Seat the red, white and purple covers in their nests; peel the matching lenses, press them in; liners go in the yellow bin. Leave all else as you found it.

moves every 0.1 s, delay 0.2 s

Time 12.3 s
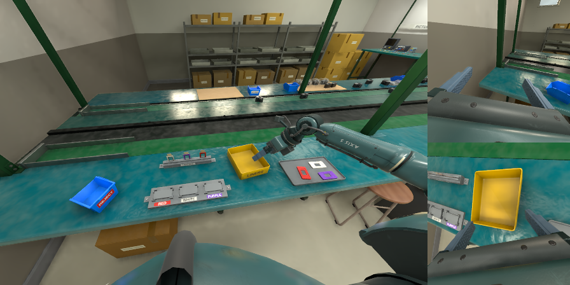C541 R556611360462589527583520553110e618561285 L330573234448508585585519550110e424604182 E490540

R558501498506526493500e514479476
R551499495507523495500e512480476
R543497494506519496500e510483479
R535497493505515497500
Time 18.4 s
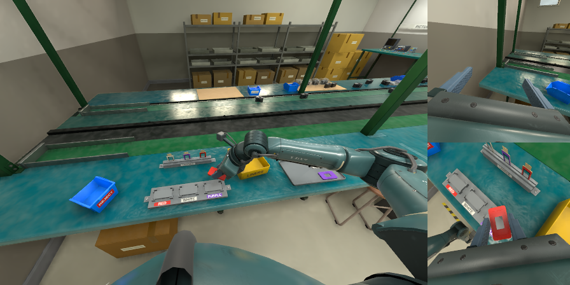C541 R498612337451585520539500592039e597566304 L330573234448509585585519550110e424604182 E490540

R447502489500481500500
R448506489500481500500
R451510490500482501500
R455514491501484501500
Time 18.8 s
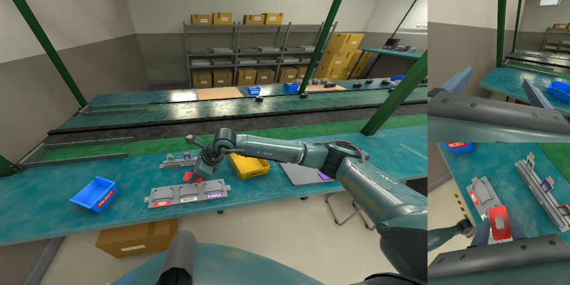C541 R478612333447585508515501599039e577569313 L330574234448509585585519550110e424604182 E490540

R465514493501488500500
R477510495500492500500
R488506498500496500500
hold
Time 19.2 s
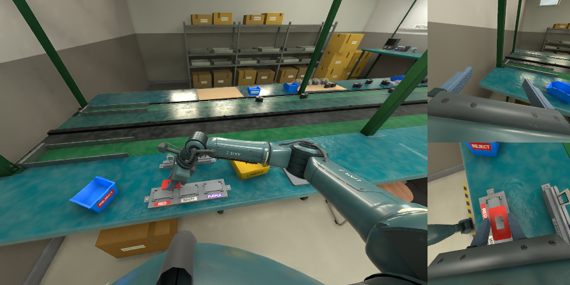C541 R457617328447584494489500599039e558571316 L330574234448509585585519550110e424604182 E490540

hold
hold
R500500500
hold
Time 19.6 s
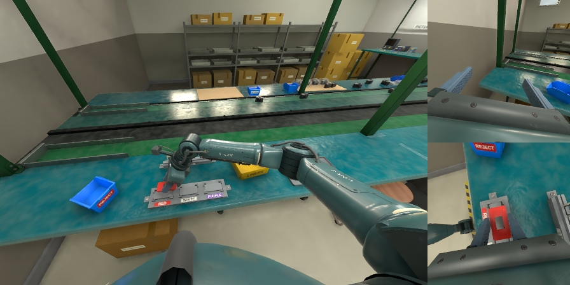C541 R453619327447585491484500599039e555572316 L330574234448508585585519550110e424604182 E490540

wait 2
R496505498
R491511496
R488515494
R488515494
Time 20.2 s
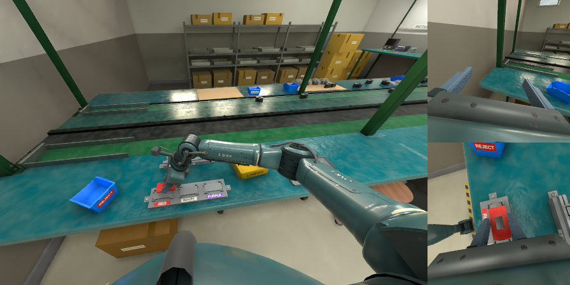C541 R451621327447585491484500599039e554572316 L330574234448508585585519550110e424604182 E490540

R492512496
R496509498
R500507500
R500506500
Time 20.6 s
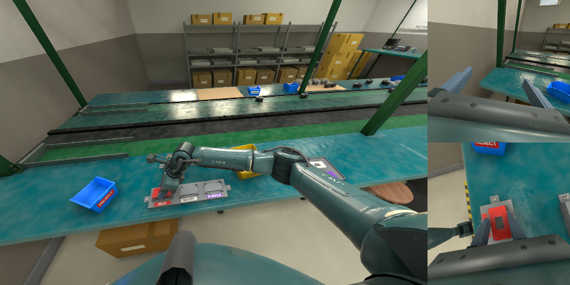C541 R447627325447585491484500599039e550575314 L330574234448508585585519550110e424604182 E490540

hold
R500501500
hold
hold
